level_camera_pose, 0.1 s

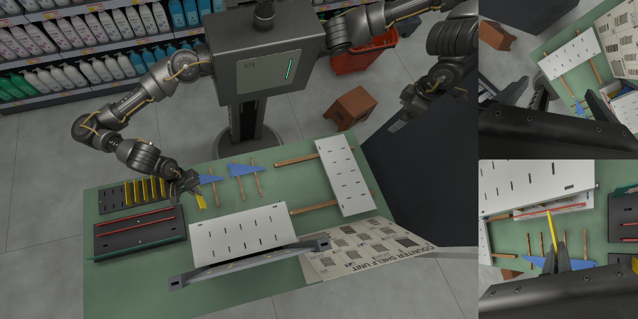R -168 918 213, 41 89 -21, -88 32 -36, 3. L 516 681 417, 0 100 0, -52 0 -85, 110. Base. Camera 1109, -1 93 36, 100 1 0
R458729303541589479412532464003 L629670354500600500448500415110 B500500500

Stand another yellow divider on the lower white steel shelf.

R469722299545587479414535463000
